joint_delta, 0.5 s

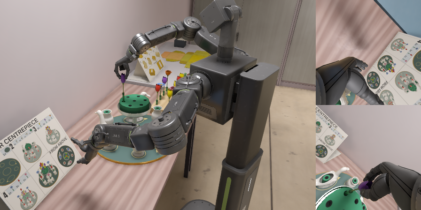R joints 115 -1 -102 85 82 -65 69, 508 151 323, -1 -2 -100, 93 38 -2, 19, tips 13 21 104, 20 51 106, 5 55 105, -8 35 51, -18 34 46. L joints 83 119 -109 122 60 -29 -152, 359 543 166, 96 17 -22, 21 3 98, 81, tips 13 12 103, 17 -91 104, 4 -92 105, -11 -92 102, -23 -90 84. Torso joints 754. Base. Camera -456 1015 864, 57 -67 -48, -75 -66 3

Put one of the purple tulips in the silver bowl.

R487497476513479522525485t502505499i499497499m500499500r500500500l500500500 L500499500499500500500500t500500500i500500500m500501500r500500500l500500500 B500500500
